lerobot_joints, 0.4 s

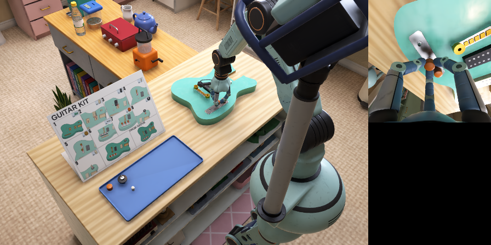R joints 14 36 111 2 29 47, 452 -112 79, 0 0 -100, 46 -89 0, 18, tips 0 -17 147, 15 9 146, -14 8 147. Torso joints 321. Base. Camera -225 743 1105, 49 -47 -74, -68 -73 1
{"j1.pos": 13.8, "j2.pos": 35.8, "j3.pos": 111.1, "j4.pos": 2.0, "j5.pos": 29.0, "j6.pos": 47.4, "grip.pos": 12, "thumb_x.pos": 0.0, "thumb_y.pos": -17.4, "thumb_z.pos": 146.6, "index_x.pos": 14.9, "index_y.pos": 8.6, "index_z.pos": 146.3, "middle_x.pos": -14.0, "middle_y.pos": 7.6, "middle_z.pos": 146.6, "t1.pos": 321.1, "forward.pos": 0.0, "left.pos": 0.0, "turn_left.pos": 0.0}

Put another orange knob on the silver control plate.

{"j1.pos": 13.8, "j2.pos": 36.0, "j3.pos": 111.1, "j4.pos": 2.0, "j5.pos": 28.8, "j6.pos": 47.4, "grip.pos": 2, "thumb_x.pos": 0.0, "thumb_y.pos": -10.6, "thumb_z.pos": 143.6, "index_x.pos": 7.2, "index_y.pos": 3.9, "index_z.pos": 142.7, "middle_x.pos": -5.8, "middle_y.pos": 2.3, "middle_z.pos": 142.7, "t1.pos": 321.2, "forward.pos": 0.0, "left.pos": 0.0, "turn_left.pos": 0.0}
